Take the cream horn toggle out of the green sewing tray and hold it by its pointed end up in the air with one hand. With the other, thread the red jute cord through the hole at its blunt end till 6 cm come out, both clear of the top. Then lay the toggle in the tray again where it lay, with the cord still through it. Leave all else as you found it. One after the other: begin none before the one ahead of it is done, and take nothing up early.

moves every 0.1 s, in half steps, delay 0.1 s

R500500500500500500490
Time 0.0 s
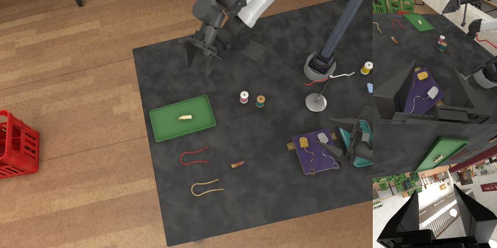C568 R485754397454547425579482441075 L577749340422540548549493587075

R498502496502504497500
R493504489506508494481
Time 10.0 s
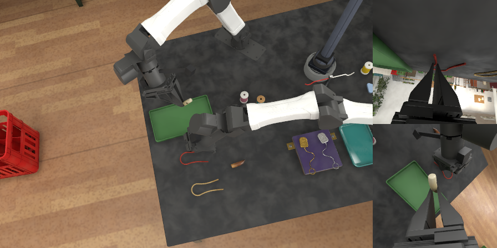C568 R474743363530581450475456414010 L479778336434573482522497403006

L503514499499500497503
hold
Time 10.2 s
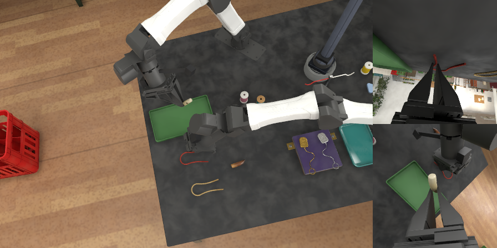C568 R474743363530581450475456414010 L479778336434573482522496403008

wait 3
L503514499499500497503
L503514499499500497503
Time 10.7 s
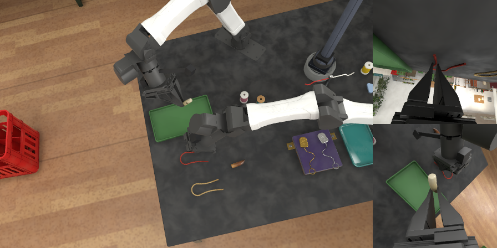C568 R474743363530581450475456414010 L479778336434573482522496403008

L504512498499500497495
hold
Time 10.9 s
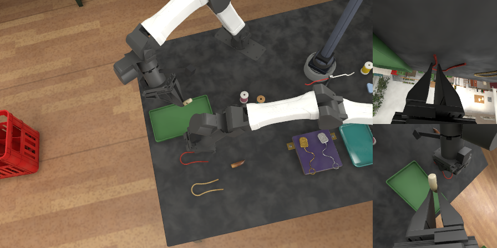C568 R474743363530581450475456414010 L479778336434573483522497403011

hold
hold
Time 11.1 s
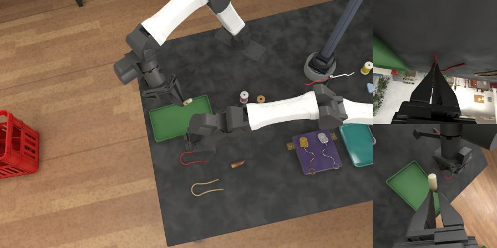C568 R474743363530581450475456414010 L479778336434573483522496403003

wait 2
R503498495498500496500 L507506499
R509494489497502494500 L512496500
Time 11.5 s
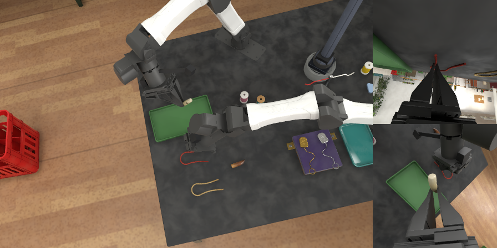C568 R474743363530581450475456414010 L479778336434573482522496403003

R512490484494502490500 L519480499501500498500
R518490476492502486500 L524458498503498502500
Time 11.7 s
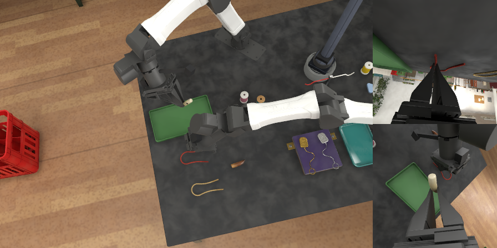C568 R475743362531580449473456414010 L480778336434573482522496403003

R528486467489502482500 L526434494509496512500
R533482461489502480500 L524414486516494525500
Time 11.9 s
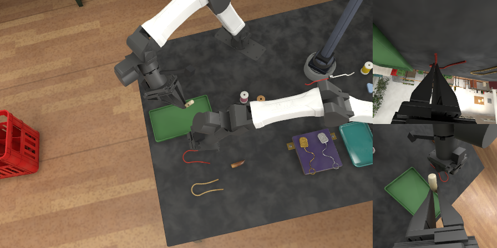C568 R477741359535577446470455416010 L483774336434574483523498403003

R536480456486502476500 L524406474523492536500
R539478451484504475500 L523406467530490545500
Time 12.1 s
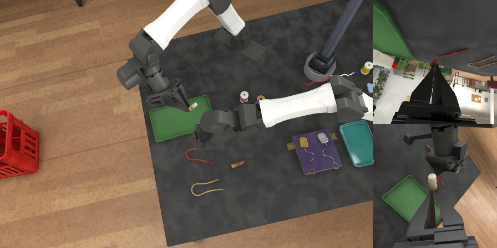C568 R480739355540572443467453418010 L485766335428568486525506403003

R543478449484504472500 L525412464533490547500
R545476449484502472500 L526416466535490548500
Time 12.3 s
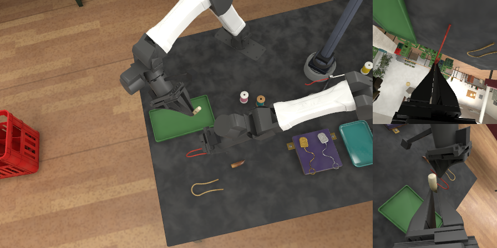C568 R484737350545565439461452421010 L487756331418556490526521406003

R545472449482502471500 L526416466535490548500
R544470451482504471500 L527414465536490550500
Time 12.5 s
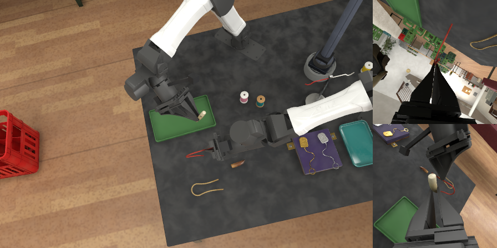C568 R488735345550557435456452424010 L490748327410543492525536410003

R542472455484504475500 L525410464536490550500
R537472459485502478500 L527408465536490550500
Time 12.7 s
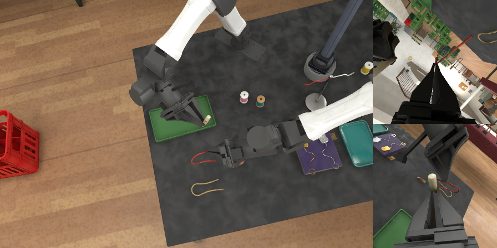C568 R492733340554548431450452428010 L492740324404528493520550416003

R532474463486502480500 L526404462536490550500
R528478470488502481500 L526406462533490551500
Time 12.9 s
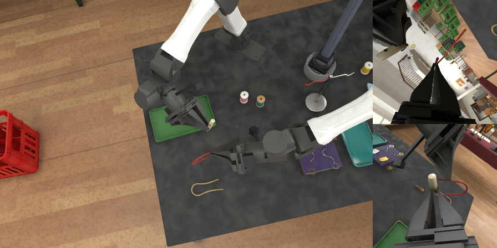C568 R495730336557541428446453430010 L495732320401512492514563424003

R524482477490500485500 L520414468531490547500
R520486481493500489500 L516426477529492542500
